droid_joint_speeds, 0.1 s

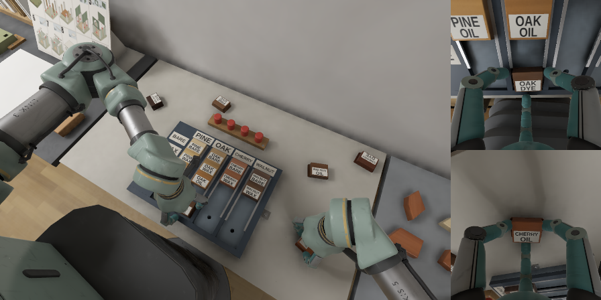R joints 71 55 -83 116 -137 106 66, 430 -276 22, 0 -1 -100, -77 64 0, 46, tips 0 -33 147, 30 20 147, -21 12 145. L joints 83 20 -99 132 -134 103 27, 307 45 38, -2 0 -100, 58 -82 -1, 63, tips 0 43 147, 35 -20 146, -31 -17 146. Torso joints 386. Base. Camera 253 -149 655, 37 28 -88, 58 -81 -2

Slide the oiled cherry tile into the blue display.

[0.00, 0.00, 0.00, 0.00, 0.00, 0.00, 0.00, 0.79, 0.000, 0.000, 0.000, 0.000, 0.000, 0.000, 0.000, 0.004, 0.011, 0.07, 0.08, 0.00, -0.13, 0.09, -0.08, -0.29, 0.51, 0.000, -0.010, 0.010, 0.000, 0.000, 0.000, 0.000, 0.000, 0.000, 0.000, 0.000, 0.000, 0.00]
